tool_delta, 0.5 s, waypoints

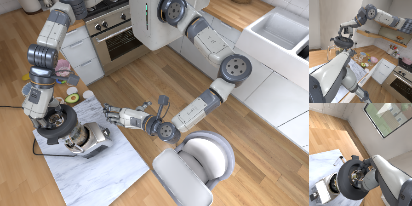R -345 502 229, -7 100 -1, -37 -3 -93, 29, tips 15 22 124, 23 66 126, 5 67 125, -10 43 56, -22 42 51. L -97 523 309, -24 52 82, 97 17 18, 96, tips 15 37 106, 21 -130 107, 4 -131 108, -12 -131 104, -31 -125 83. Camera 1825, 1 86 51, 100 -1 0

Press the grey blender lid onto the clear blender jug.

R501499514501500500484t502532490i498481494m500487495r500500500l500500500 L500500500t500500500i501501501m499501500r499500499l500500500
